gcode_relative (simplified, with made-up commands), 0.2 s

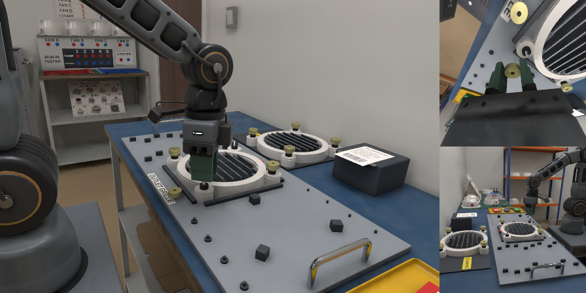R 353 -14 891, 0 -1 -100, 64 77 -1, 27. Base. Camera 132 -475 1129, 45 82 -35, 88 -47 3

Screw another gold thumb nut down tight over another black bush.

G91 G1 X7.7 Y16.5 Z-2.6 A0.2 B0.0 C15.1 S0.0
